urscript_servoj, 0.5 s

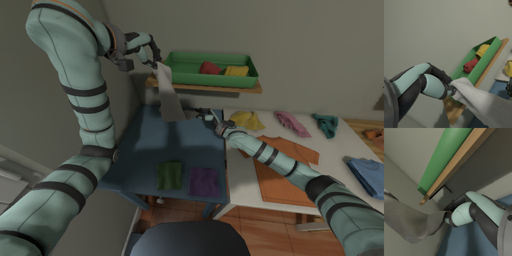R joints 38 41 -42 99 54 2 86, 552 -37 978, 8 99 8, 100 -9 3, 0, tips 13 37 103, 17 45 104, 4 45 104. L joints 67 14 3 115 75 -127 54, 546 83 1190, 41 -25 -88, -76 44 -48, 0, tips 14 -35 103, 19 -47 105, 4 -46 104. Torso joints 233. Base. Head -3 41. Camera 149 -5 1354, 65 -4 -76, -5 -100 1
servoj([0.6659, 0.7152, -0.7333, 1.7291, 0.9462, 0.0345, 1.5080]) # right
rq_move(255) # right
set_thumb([0.013, 0.037, 0.103]) # right
set_index([0.017, 0.045, 0.104]) # right
set_middle([0.004, 0.045, 0.104]) # right
servoj([1.1730, 0.2437, 0.0460, 1.9997, 1.3165, -2.2218, 0.9472]) # left
rq_move(255) # left
set_thumb([0.014, -0.035, 0.103]) # left
set_index([0.019, -0.047, 0.105]) # left
set_middle([0.004, -0.046, 0.104]) # left
set_torso([0.233])
set_base([0.000, 0.000, 0.0000])
set_head([-0.0491, 0.7190])

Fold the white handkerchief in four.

servoj([0.6455, 0.8558, -0.5409, 1.9694, 0.9680, -0.4677, 1.6656]) # right
set_thumb([0.014, 0.047, 0.099]) # right
set_index([0.017, 0.036, 0.101]) # right
set_middle([0.004, 0.043, 0.103]) # right
servoj([1.0371, 0.2342, -0.0237, 2.0904, 1.0962, -2.2022, 1.0183]) # left
rq_move(254) # left
set_thumb([0.014, -0.049, 0.097]) # left
set_index([0.017, -0.037, 0.101]) # left
set_middle([0.003, -0.043, 0.103]) # left
set_base([0.000, 0.000, 0.0004])
